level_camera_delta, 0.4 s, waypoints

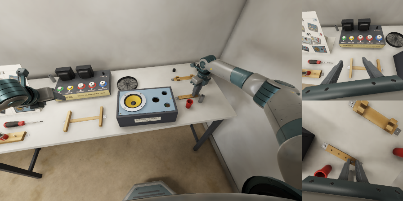R 310 698 609, 0 100 0, 86 0 51, 21. L -481 512 403, -20 82 54, 94 0 35, 78. Base. Camera 724, 0 79 62, 100 0 0

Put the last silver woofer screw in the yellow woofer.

R500503500500500500479 L500500500 B500500500
